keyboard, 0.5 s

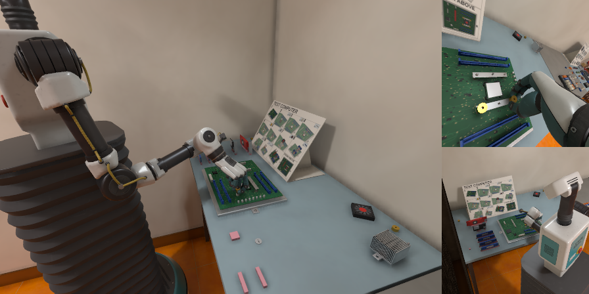R 37 456 634, 3 100 -1, 90 -3 -44, 8, tips 15 35 124, 24 58 125, 5 58 125, -10 42 57, -22 41 51. Base. Camera 510, -2 41 91, 100 6 0

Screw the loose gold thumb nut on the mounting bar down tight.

> d1 w1 e39 x8 thumb -1 -12 4 index 1 6 2 middle 1 7 3
